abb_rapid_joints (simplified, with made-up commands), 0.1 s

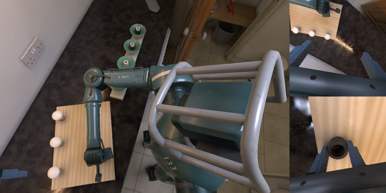R joints 77 15 -100 102 -105 79 -14, 371 4 30, 0 1 -100, 97 23 1, 40. L joints 152 5 -135 51 -24 110 -148, 447 102 546, 0 0 -100, 0 100 0, 110. Torso joints 492. Base. Camera 227 49 903, -11 -38 -92, -99 12 7
T_ROB_R: MoveAbsJ [77.5,15.4,-100.3,101.9,-105.1,78.7,-14.0], v10, fine, tool0;
T_ROB_R: g_MoveTo 40.1;
T_ROB_L: MoveAbsJ [152.0,4.7,-134.8,50.8,-24.1,109.8,-148.1], v10, fine, tool0;
T_ROB_L: g_MoveTo 110.0;
Set_torso [492.3];
Set_base [0.0,0.0,0.0];

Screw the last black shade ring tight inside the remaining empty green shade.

T_ROB_R: MoveAbsJ [79.0,17.3,-99.3,103.7,-103.6,79.8,-14.8], v80, fine, tool0;
T_ROB_R: g_MoveTo 36.4;
Set_base [-0.2,0.1,0.0];
